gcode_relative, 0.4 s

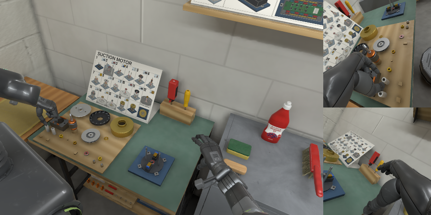R 557 -182 153, 33 56 -76, 49 59 64, 96, tips 15 -12 123, 21 106 124, 4 106 125, -13 107 122, -28 104 102. L 300 471 85, -11 -13 -98, -77 64 0, 14, tips 15 -27 125, 15 -67 126, 6 -43 74, -10 -41 66, -21 -39 60. Base. Camera -17 -388 868, 63 44 -64, 62 -79 7

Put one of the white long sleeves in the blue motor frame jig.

T2 G91 G1 X0.2 Y-3.1 Z-28.8
